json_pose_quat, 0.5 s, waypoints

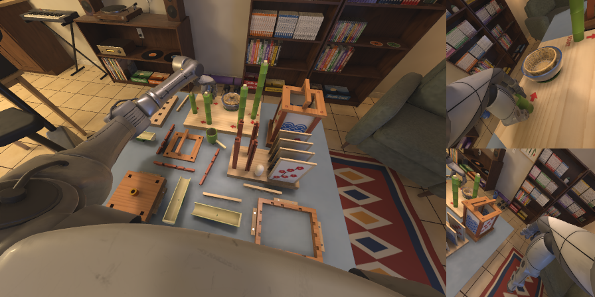R 472 -440 416, 0 0 -100, 99 17 0, 104, tips 9 -10 133, 25 112 135, 6 113 135, -11 113 131. L 818 237 63, 1 -2 -100, -77 64 -2, 24, tips 15 -28 134, 25 -69 135, 6 -69 135, -11 -63 131. Base. Head 12 55. Camera 125 13 597, 56 12 -82, 21 -98 0
{"right": {"position": [0.472, -0.440, 0.416], "rotation": [0.002, -0.643, -0.766, -0.001], "gripper": 0.104, "thumb": [0.009, -0.010, 0.133], "index": [0.025, 0.112, 0.135], "middle": [0.006, 0.113, 0.135], "ring": [-0.011, 0.113, 0.131]}, "left": {"position": [0.818, 0.237, 0.063], "rotation": [0.001, -0.425, 0.905, -0.009], "gripper": 0.024, "thumb": [0.015, -0.028, 0.134], "index": [0.025, -0.069, 0.135], "middle": [0.006, -0.069, 0.135], "ring": [-0.011, -0.063, 0.131]}, "base": [0.000, 0.000, 0.000], "head": [0.208, 0.960]}

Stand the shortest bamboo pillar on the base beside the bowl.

{"right": {"middle": [0.007, 0.113, 0.135]}, "left": {"position": [0.818, 0.236, 0.075], "gripper": 0.045, "thumb": [0.013, -0.018, 0.134], "index": [0.025, -0.082, 0.135], "middle": [0.006, -0.082, 0.135], "ring": [-0.011, -0.081, 0.131]}, "head": [0.210, 0.960]}
